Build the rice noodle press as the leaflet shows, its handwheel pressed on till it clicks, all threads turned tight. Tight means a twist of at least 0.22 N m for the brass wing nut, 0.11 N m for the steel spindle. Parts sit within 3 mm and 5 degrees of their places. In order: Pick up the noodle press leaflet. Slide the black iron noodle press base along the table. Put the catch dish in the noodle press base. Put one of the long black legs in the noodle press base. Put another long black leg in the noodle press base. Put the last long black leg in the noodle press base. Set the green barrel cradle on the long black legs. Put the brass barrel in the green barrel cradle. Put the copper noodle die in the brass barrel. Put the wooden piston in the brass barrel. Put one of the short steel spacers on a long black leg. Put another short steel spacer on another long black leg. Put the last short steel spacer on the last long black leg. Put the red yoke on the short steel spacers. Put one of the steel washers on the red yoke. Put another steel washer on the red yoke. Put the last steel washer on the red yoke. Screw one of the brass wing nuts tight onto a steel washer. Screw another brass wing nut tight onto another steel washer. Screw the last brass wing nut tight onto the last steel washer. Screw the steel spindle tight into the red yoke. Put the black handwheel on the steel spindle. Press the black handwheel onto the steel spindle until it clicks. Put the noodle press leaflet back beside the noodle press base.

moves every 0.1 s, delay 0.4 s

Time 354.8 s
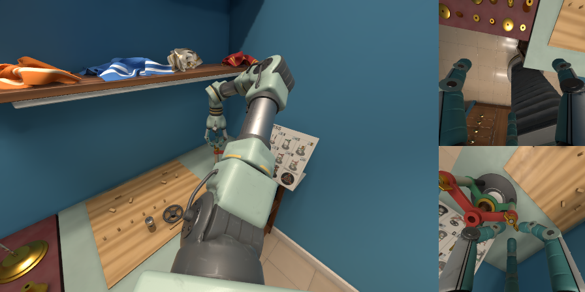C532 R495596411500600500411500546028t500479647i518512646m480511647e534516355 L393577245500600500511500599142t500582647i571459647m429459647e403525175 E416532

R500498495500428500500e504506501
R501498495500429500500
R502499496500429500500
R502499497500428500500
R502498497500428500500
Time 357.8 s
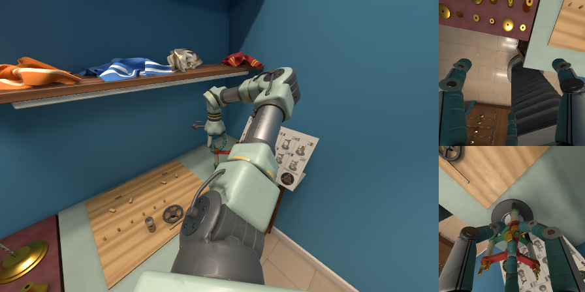C532 R494601406500600500555500583029t500478647i519511646m480512647e539522355 L393577245500600500511500599142t500582647i571459647m429459647e403525175 E416532

R502498505501572500500m502497499e495503504
R503499505501573500500
R504499505500573500500
R506499504500573500500
R507498503500573500500i499501499m501497499
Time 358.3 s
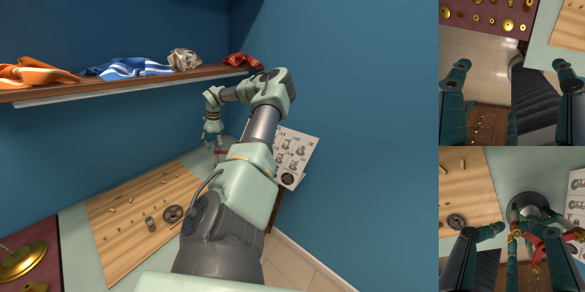C532 R493600408500600500600500494030t500478647i520511647m480513647e537522356 L393577245500600500511500599142t500582647i571459647m429459647e403525175 E416532

R507498501500573500500e500500500
R508498500501573500500i499501499e501500500
R507499498500573500500i499501500e502501499
R508499497500572500500i498501500e501498499
R507498495500573500500e501497498
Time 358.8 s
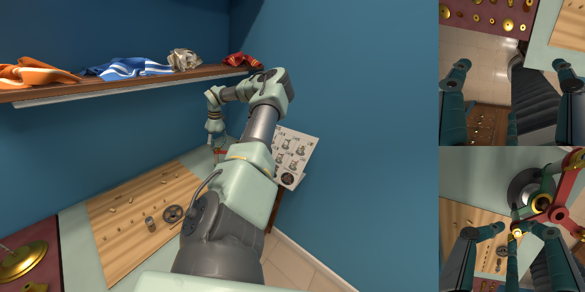C532 R494600411500600500543500410029t500478647i520511647m481512647e536522357 L393577245500600500511500599142t500582647i571459647m429459647e403525175 E416532

R506498494500573500500m500497500e501496498
R505498493500573500500e501496498
R503499492500573500500m500498500e500496498
R502499492500573500500e499495498
R501499492500573500500e498495498
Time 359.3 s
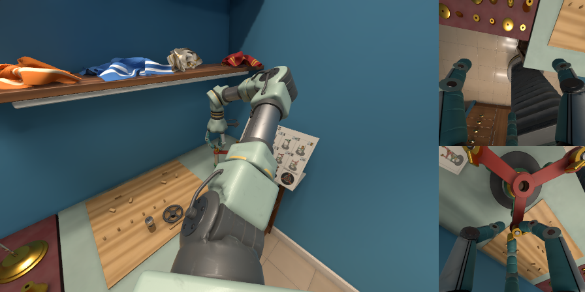C532 R497601411500600500443500418029t500478647i520511647m481511646e538521356 L393577245500600500511500599142t500582647i571459647m429459647e403525175 E416532

R499498492500573500500m500500499e497495499
R498498493500571500500e496495499
R497498494500562500500m501500500e496496500
R498499495500550500500m501500500
R499498497500532500500m501500500
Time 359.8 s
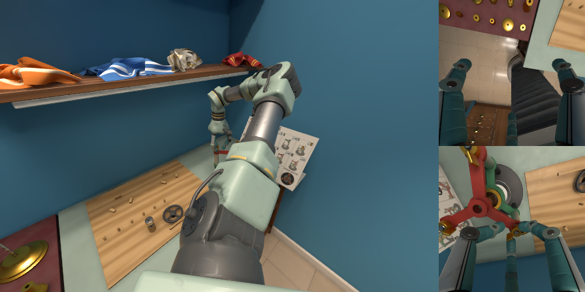C532 R498601408500600500400500510028t500478647i519511647m480510647e539519354 L393577245500600500511500599142t500582647i571459647m429459647e403525175 E416532

Ri499502500m501500500
hold
Rm501500500
Ri500502500
R501498499500497501500
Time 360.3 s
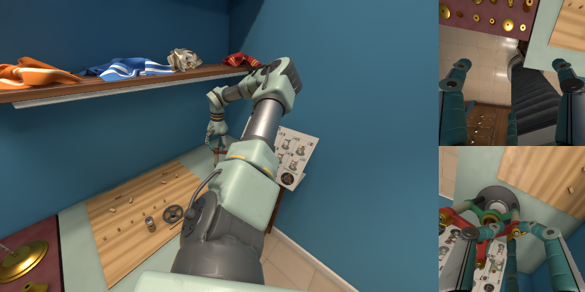C532 R497601406500600500441500581029t500478647i519511646m480511647e538517354 L393577245500600500511500599142t500582647i571459647m429459647e403525175 E416532

R502492500500486501500i500503500m501500500
R503486501500471500500
R504482502501453500500
R504484503500441500500
R503489504500434500500i500499500e500505502
